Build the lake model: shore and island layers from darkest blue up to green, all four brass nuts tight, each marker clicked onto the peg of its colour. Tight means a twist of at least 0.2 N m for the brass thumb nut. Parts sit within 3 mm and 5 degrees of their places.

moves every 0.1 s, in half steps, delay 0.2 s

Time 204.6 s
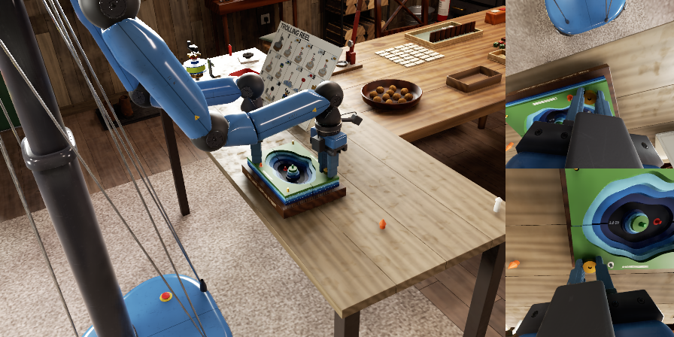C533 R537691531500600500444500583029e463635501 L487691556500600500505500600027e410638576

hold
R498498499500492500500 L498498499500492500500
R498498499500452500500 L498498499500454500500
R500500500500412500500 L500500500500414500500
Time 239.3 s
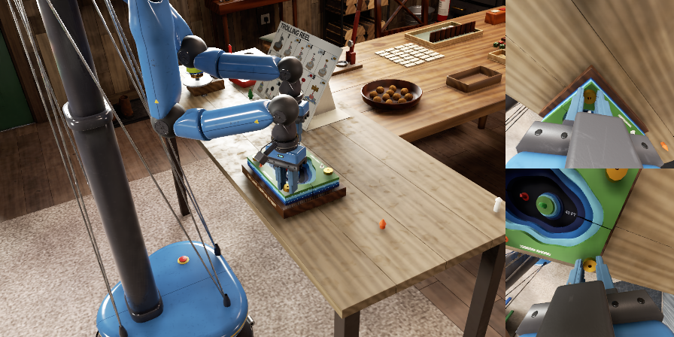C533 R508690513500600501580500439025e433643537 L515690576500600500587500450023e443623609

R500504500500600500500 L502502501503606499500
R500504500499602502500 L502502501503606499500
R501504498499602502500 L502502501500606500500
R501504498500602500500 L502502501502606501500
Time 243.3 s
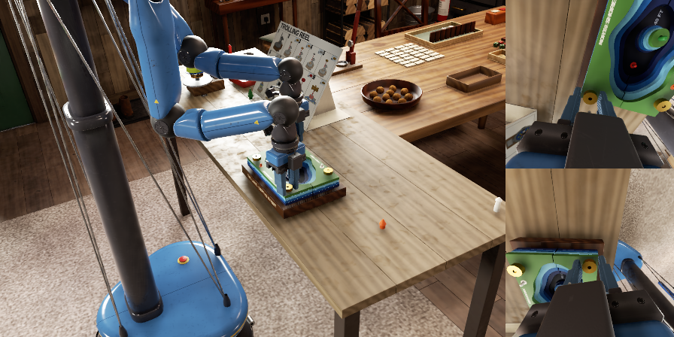C533 R507690513500600500436500423033e432643537 L516690576500600501428501431033e443623609

R500498500500392500500 L500500500500392500500
R500500500500390500500 L500500500498392499500
R500500500500390500500 L500500500498390499500
R500500500500392500500 L500500500499390502500
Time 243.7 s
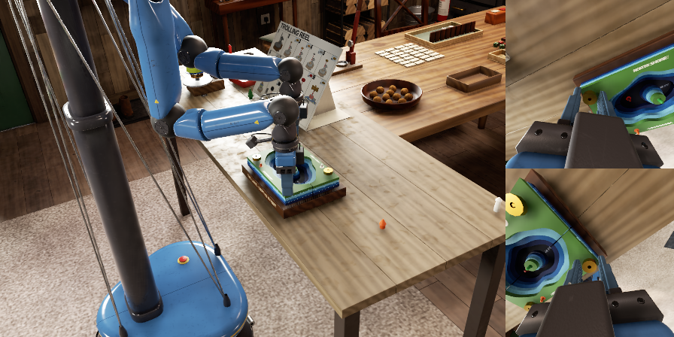C533 R508690513500600500514500401033e432643537 L516690576501600501503501400033e443623609

R499500502500392500500 L500500500499392502500
R499500502500390500500 L500498500500392500500
R500500500500390500500 L497500501498390499500
R500498500500392500500 L497500501498390499500
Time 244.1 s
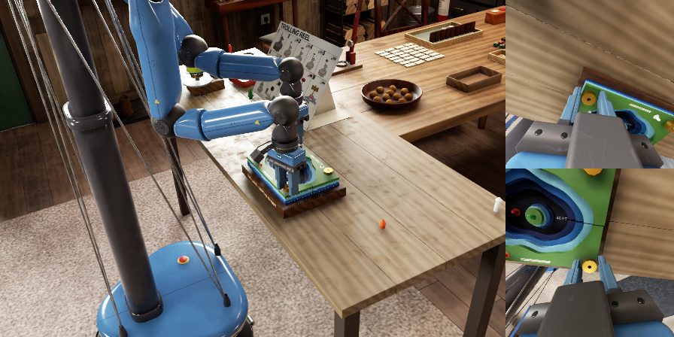C533 R508690513500600500588500453033e433643537 L516690576500600500582500443033e444623609

R500498500500392500500 L500500500500392500500
R500500500501390498500 L500498500500392500500
R500500500501390498500 L500500500500390500500
R498500499500392500500 L500500500500390500500
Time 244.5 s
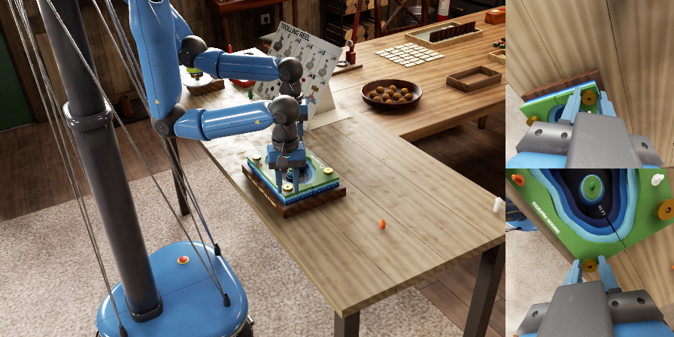C533 R508690513500600500594500534033e433643537 L516690576500600500597500523033e443623609

R498500499500400500500 L500498500500400500500
R500500500500438500500 L500498500500438500500
R500498500500478500500 L500500500
hold
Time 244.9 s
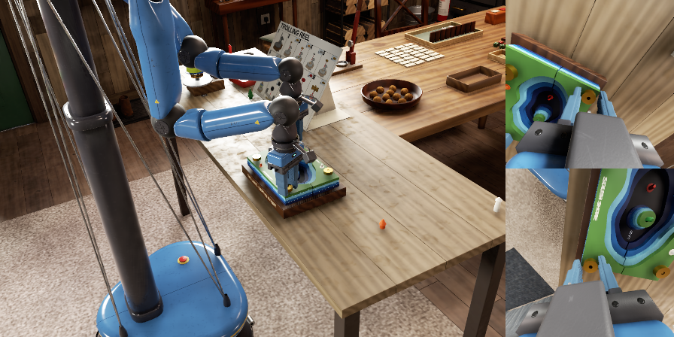C533 R508690513500600500552500586033e433643537 L516690576500600500561500580033e443623609

R500500500500500500467 L500500500500500500467
hold
hold
hold
hold
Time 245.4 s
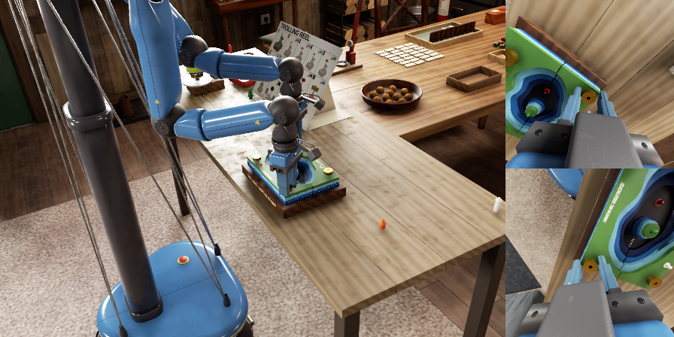C533 R508690513499600500550500587033e433643537 L516690576500600500559500581033e443623609

hold
hold
hold
R498500499500548500500 L501500503501546498500
R498500499500594500500 L501500503501592498500
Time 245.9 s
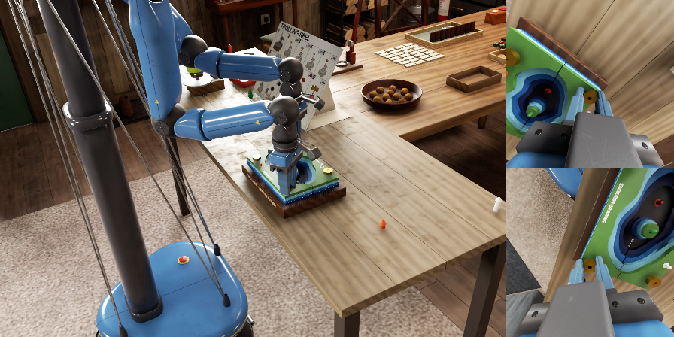C533 R508690513500600500550500587023e433643537 L516690575500600500559500580025e443623609

R498500499500608500500 L501500503501608498500
R498500499500610500500 L501500503501610498500
R498500499499610502500 L501500503501610498500
R498500499499610502500 L501500503501610498500
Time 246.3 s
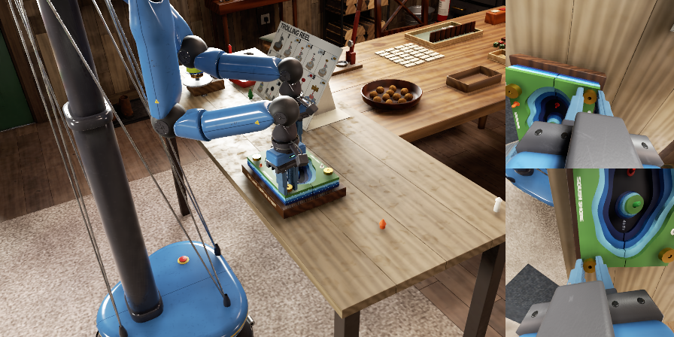C533 R508690513500600501596500528023e432643537 L515690575500600500598500518025e443623609

R498500499499610502500 L502500504501612498500
R498500499499610502500 L502500504503612499500
R498500499499610502500 L503500502503610499500
R498500499499610502500 L503500502501610498500
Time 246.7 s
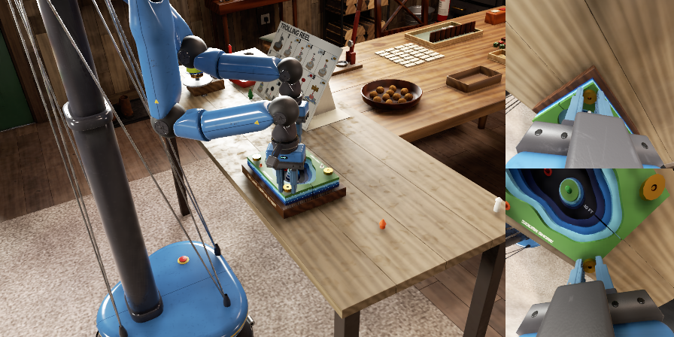C533 R508690513500600501590500457023e432643537 L515690575500600500585500447025e443623609

R500500500499610502500 L503500502500610500500
R500500500499610502500 L503500502500610500500
R500500500500610500500 L503500502501610498500
R498500499500610500500 L503500502501610498500
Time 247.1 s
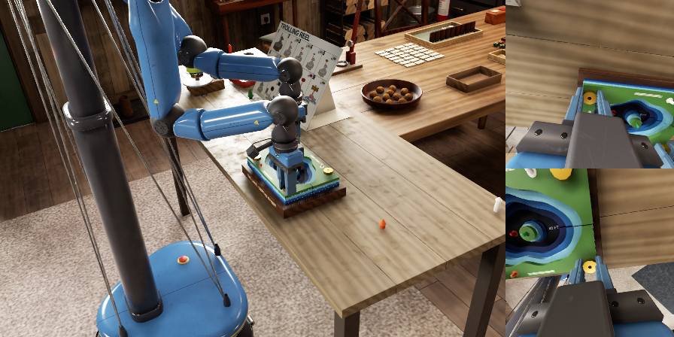C533 R508690513500600500528500404023e432643537 L515690576500600500518500402025e443623609

R498500499502608501500 L503500502501610498500
R499500497502608501500 L503500502501610498500
R499500497500610500500 L503500502501610498500
R499500497500610500500 L503500499501610498500
